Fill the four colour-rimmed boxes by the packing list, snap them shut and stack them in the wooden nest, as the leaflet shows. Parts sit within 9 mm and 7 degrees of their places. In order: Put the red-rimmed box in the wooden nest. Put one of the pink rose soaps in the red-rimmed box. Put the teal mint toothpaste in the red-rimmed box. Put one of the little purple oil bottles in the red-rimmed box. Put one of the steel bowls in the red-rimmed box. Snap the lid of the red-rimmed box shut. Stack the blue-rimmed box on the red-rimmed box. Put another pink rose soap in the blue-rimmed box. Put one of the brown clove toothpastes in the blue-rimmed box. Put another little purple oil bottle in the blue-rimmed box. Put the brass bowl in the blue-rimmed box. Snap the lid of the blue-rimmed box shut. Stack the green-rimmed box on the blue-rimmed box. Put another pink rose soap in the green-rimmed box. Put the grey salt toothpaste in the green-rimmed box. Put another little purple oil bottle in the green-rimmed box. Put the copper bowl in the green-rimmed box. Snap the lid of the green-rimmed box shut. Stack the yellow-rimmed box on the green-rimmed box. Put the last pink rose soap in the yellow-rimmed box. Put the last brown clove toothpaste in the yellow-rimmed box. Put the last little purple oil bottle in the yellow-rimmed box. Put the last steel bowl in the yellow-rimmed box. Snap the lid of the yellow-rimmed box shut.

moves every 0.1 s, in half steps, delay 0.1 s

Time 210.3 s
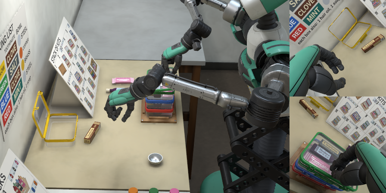C533 R531729648500600500400500503000t515542624i524551626m507551625r490541561l478540555e555674733 L483717561492600503593509465015t515468624i524438625m507438625r490460566l478461559e588682521

R502514500r500500499
R502514500t501506498i499496499
R500510500t501504499i499497499m500498499
Rt501505498m500497499r499500500
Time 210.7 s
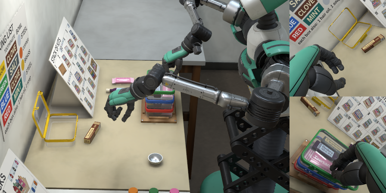C533 R532732647501600500400501503000t515542624i524550626m506550625r490541561l478540555e554675732 L483717561492600503593509465015t515468624i524438625m507438625r490460566l478461559e589682521

Rt501509497i499495498m500495498
Rt502513495i498494497m500494496r500501498l500500498
R500508502m500494497
Rr500501498l500501498
R498494504t502513495i498494498m499494497r500501498l500501498 L490506510500498502500t500501500i500499500
